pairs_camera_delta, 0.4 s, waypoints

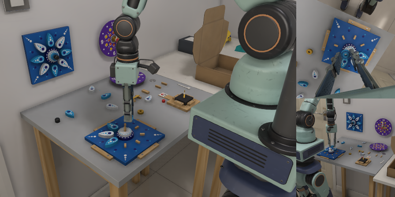R -62 46 889, -2 88 48, -7 48 -88, 28. Camera 562, 2 -88 -48

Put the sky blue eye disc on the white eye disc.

position x=-12 y=+19 z=-2 rotation rx=+0.0 ry=+0.2 rz=+0.2 grip=-8
